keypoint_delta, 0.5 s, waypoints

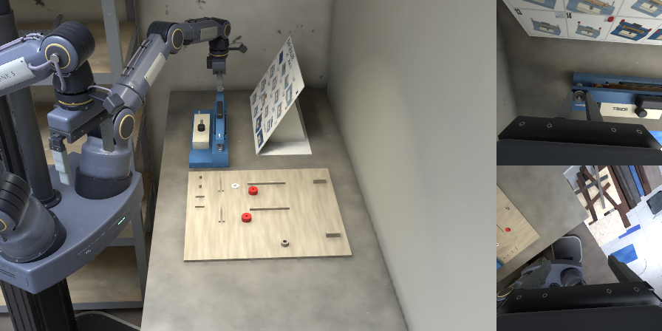R -292 617 919, 0 100 0, -45 0 -89, 110. L -100 1007 1993, 0 100 0, 3 0 -100, 23. Base. Camera 1138, 0 56 83, 100 0 0

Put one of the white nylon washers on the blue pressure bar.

R500500500500500500500500500 L500506499500501509500501493 B500500500
